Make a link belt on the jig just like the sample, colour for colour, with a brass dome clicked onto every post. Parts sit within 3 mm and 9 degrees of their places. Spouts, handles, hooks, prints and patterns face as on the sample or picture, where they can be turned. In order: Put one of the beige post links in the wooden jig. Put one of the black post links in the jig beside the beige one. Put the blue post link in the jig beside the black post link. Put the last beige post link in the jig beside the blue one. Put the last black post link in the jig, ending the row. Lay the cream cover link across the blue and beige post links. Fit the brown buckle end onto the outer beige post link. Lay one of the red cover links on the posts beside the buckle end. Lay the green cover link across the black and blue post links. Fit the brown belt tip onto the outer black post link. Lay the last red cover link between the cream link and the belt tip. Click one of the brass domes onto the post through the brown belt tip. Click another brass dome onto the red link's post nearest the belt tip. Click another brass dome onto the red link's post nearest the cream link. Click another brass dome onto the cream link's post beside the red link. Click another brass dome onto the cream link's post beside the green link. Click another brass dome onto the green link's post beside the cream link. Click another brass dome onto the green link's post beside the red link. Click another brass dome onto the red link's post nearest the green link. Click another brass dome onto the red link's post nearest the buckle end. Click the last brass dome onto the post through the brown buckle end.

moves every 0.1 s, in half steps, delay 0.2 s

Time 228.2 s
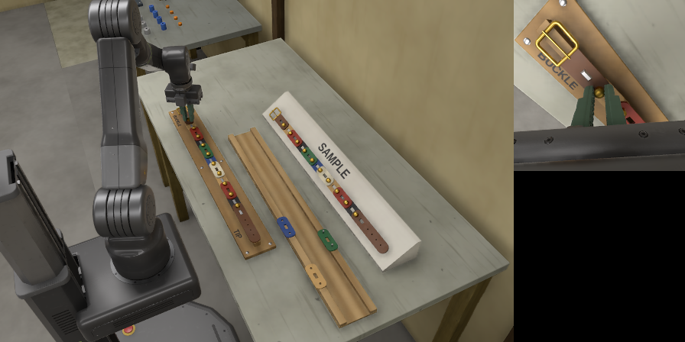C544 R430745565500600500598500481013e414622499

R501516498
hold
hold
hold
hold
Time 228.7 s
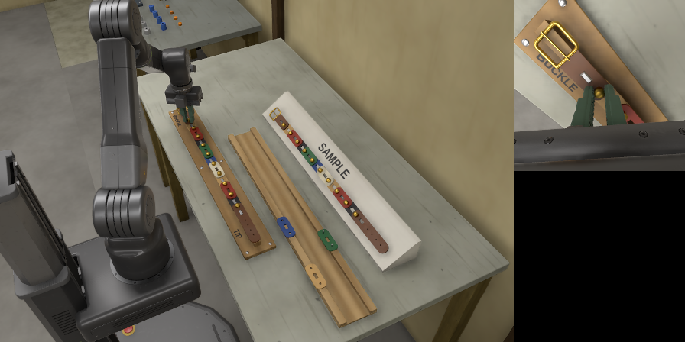C544 R430746565500600501598500481013e414622500

hold
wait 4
R500506496
R500500496497500501510
hold
hold
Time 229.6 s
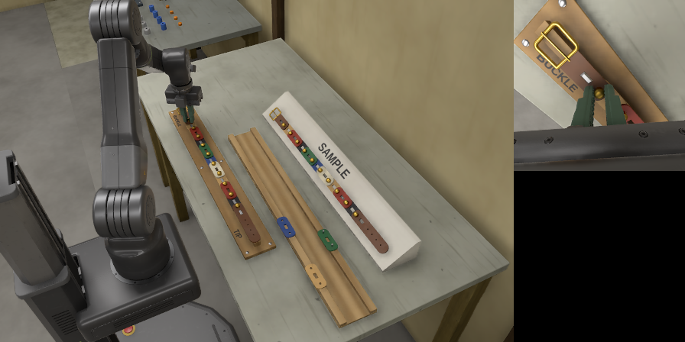C544 R430746565500600500598500481013e414622500

hold
R501496498
R501486498
R500476500
R500480500
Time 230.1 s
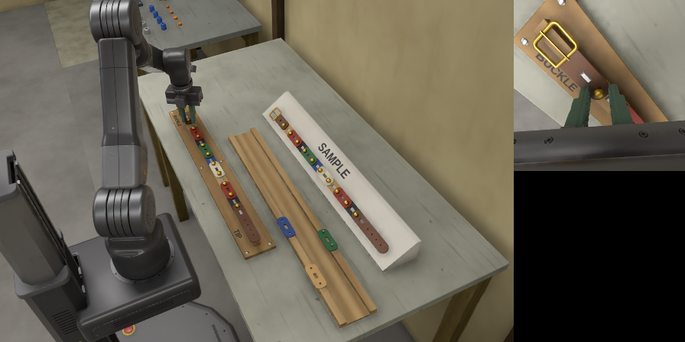C544 R430746565500600499598500481023e414622500

hold
hold
R501500498500500500477
hold
hold
hold
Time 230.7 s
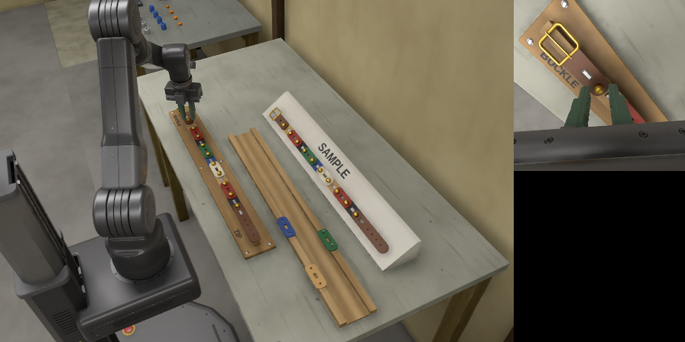C544 R430743565500600499598500481023e414621499

hold
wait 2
R499502497
R499506497
R501508498
R501510498
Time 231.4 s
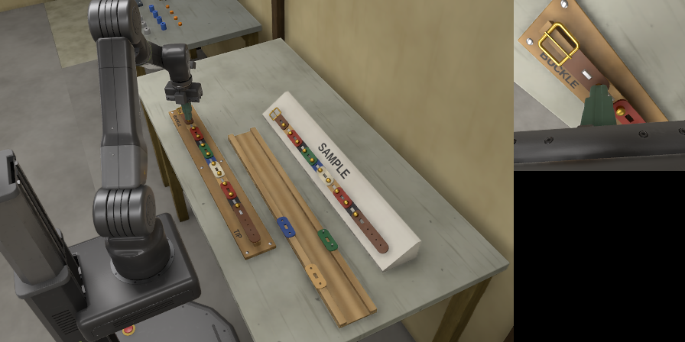C544 R430743565500600500598500481000e414621499

R501514498
R501518498
R499524497500500500500
R500526496
R501526498
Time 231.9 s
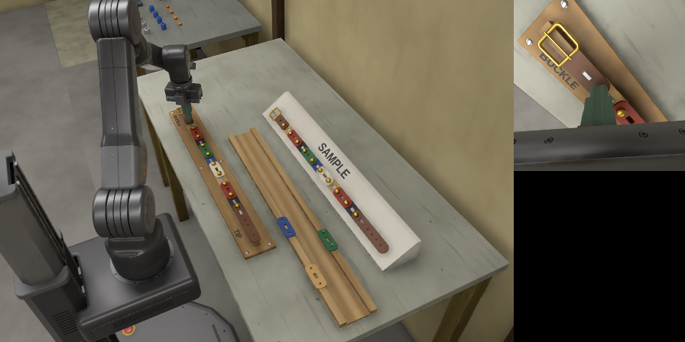C544 R430744565500600500598500481000e414622499

hold
hold
R499514497
R501500498
R500472504
R500440515500500500540
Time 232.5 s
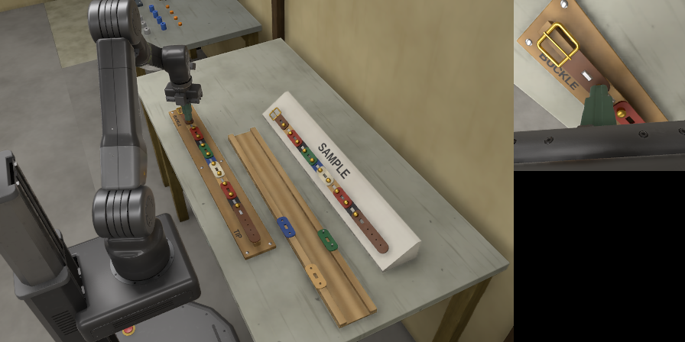C544 R430744565500600500598500481000e414622499

R498418530502500501540
R498414540500500500540
R498420545500500500540
R498432540500500500530
R499450528
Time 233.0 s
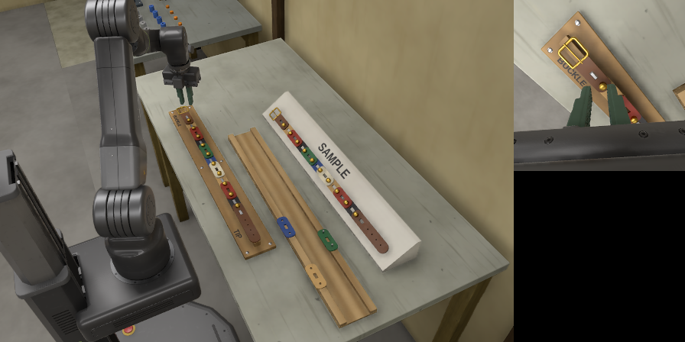C544 R430729571500600500598500481030e414618496

R500468515
R500486504
R500496500
hold
hold
